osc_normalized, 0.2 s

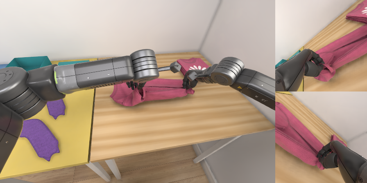R 534 -350 57, 6 0 -100, 100 0 6, 0, tips 14 48 121, 23 55 126, 3 58 126, -13 50 121, -27 52 109. L 522 -103 103, 3 -1 -100, -100 1 -3, 0, tips 15 -51 119, 22 -59 125, 4 -55 124, -12 -53 122, -28 -55 109. Base. Camera 164 -18 478, 67 -14 -73, -18 -98 3

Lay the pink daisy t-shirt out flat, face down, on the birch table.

[-0.023, -0.005, 0.002, 0.007, -0.019, 0.000, 1.00, 0.000, 0.000, 0.000, 0.000, 0.000, 0.000, 0.000, 0.000, 0.000, 0.000, 0.000, 0.000, 0.000, 0.000, 0.000, -0.010, 0.000, 0.000, -0.001, -0.007, -0.001, 1.00, 0.000, 0.000, 0.000, 0.000, 0.000, 0.000, 0.000, 0.000, 0.000, 0.000, 0.000, 0.000, 0.000, 0.000, 0.000, 0.000, 0.000, 0.000]
